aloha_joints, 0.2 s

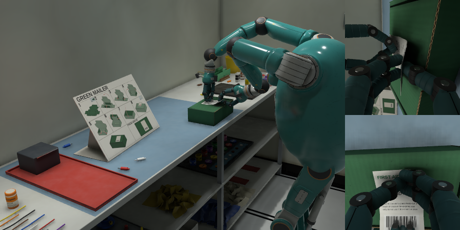R joints 112 40 -118 74 -56 55 -49, 562 -121 90, 5 8 -100, -1 -100 -8, 0, tips 0 -4 144, 12 3 145, -12 3 145. L joints 116 -1 -116 96 -139 85 -38, 475 -118 97, 90 0 -43, -43 -1 -90, 0, tips 0 6 145, 12 -7 146, -12 -7 147. Torso joints 480. Base. Camera -324 1592 709, 51 -79 -34, -85 -53 -4
[2.023, -0.009, -2.028, 1.669, -2.421, 1.482, -0.660, 0.00, 0.000, 0.006, 0.145, 0.012, -0.007, 0.146, -0.012, -0.007, 0.147, 1.952, 0.693, -2.067, 1.285, -0.971, 0.956, -0.847, 0.00, 0.000, -0.004, 0.144, 0.012, 0.003, 0.145, -0.012, 0.003, 0.145, 0.480, 0.000, 0.000, 0.000]

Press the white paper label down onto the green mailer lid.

[2.028, -0.004, -2.027, 1.670, -2.421, 1.481, -0.663, 0.00, 0.000, 0.000, 0.143, 0.012, 0.001, 0.142, -0.012, 0.001, 0.143, 1.946, 0.689, -2.070, 1.285, -0.974, 0.949, -0.846, 0.00, 0.000, 0.006, 0.139, 0.012, -0.004, 0.142, -0.012, -0.004, 0.142, 0.479, 0.000, 0.000, 0.000]
